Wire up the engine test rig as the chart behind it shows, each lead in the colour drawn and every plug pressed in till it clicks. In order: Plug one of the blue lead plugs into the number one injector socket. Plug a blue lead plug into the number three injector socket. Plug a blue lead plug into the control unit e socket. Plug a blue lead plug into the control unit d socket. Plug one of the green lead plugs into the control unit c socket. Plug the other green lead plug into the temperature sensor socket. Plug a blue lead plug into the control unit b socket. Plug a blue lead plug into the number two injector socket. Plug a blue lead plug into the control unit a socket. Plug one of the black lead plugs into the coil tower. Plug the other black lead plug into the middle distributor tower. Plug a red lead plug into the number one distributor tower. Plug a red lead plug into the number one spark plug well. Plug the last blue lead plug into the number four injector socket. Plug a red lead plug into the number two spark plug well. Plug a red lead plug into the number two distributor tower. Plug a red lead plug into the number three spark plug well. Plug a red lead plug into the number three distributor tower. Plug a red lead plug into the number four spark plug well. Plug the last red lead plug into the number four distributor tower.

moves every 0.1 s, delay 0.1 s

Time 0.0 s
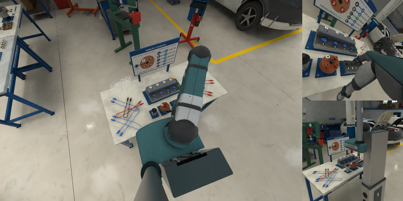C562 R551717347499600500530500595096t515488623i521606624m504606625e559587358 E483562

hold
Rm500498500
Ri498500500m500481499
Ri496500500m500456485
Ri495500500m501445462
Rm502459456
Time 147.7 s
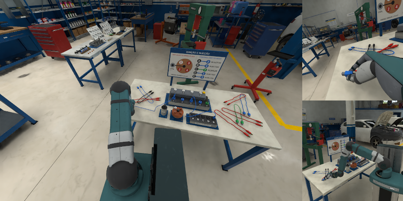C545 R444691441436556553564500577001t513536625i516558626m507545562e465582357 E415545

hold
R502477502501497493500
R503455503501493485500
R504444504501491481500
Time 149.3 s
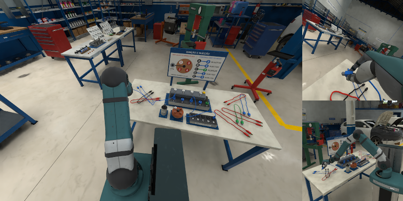C545 R450655445480591537508464593001t513536625i516558626m507545562e469554339 E415545

R500500500500500500500
hold
hold
hold
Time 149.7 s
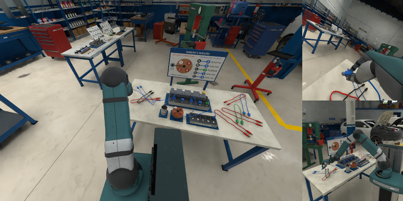C545 R450655445480591537508464593001t513536625i516558626m507545562e469554339 E415545

hold
B498500500
B494500500
B488500499
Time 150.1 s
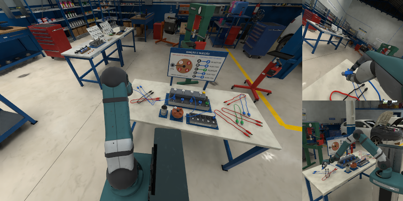C545 R450655445480591537508464593001t513536625i516558626m507545562e469554339 E415545

B481500499
B474500499
B468500499
B462500499
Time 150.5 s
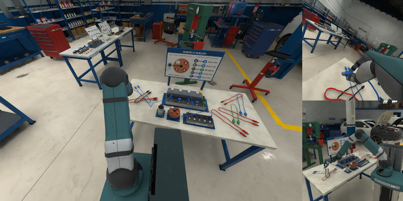C545 R450655445480591537508464593001t513536625i516558626m507545562e469554339 E415545

B457500498
B451500498
B446500497
B442500497
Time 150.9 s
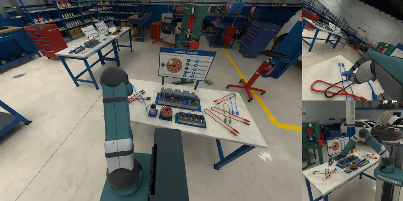C545 R450655445480591537508464593001t513536625i516558626m507545562e469554339 E415545

B438500497
B433500497
B430500497
B427500497
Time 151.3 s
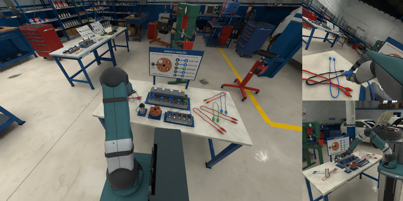C545 R450655445480591537508464593001t513536625i516558626m507545562e469554339 E415545

B426500497
B424500496
B422500496
B421501496
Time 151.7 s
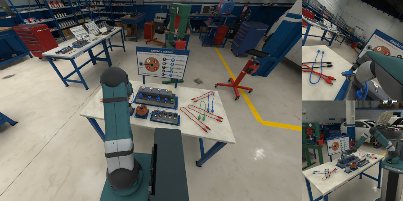C545 R450655445480591537508464593001t513536625i516558626m507545562e469554339 E415545

B422501496
B422500498
B424500499
B425500497
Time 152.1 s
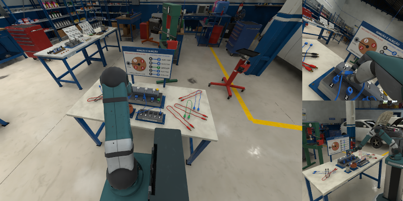C545 R449655445480591537508464593001t513536625i516558626m507545562e469554339 E415545

B427500496
B429500497
B433500497
B437500497
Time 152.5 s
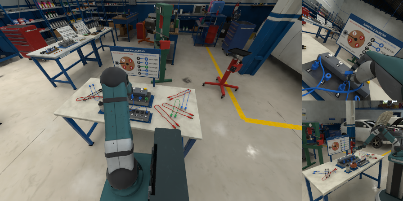C545 R450655445480591537508464593001t513536625i516558626m507545562e465554339 E415545

B441500497
B445500497
B450500498
B456500498
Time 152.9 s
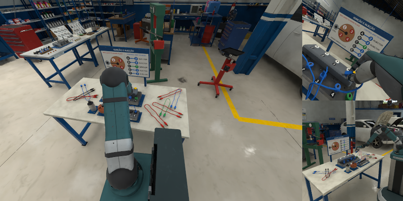C545 R449655445480591537508464593001t513536625i516558626m507545562e468554339 E415545

B462500498
B468500498
B474500499
B479500499
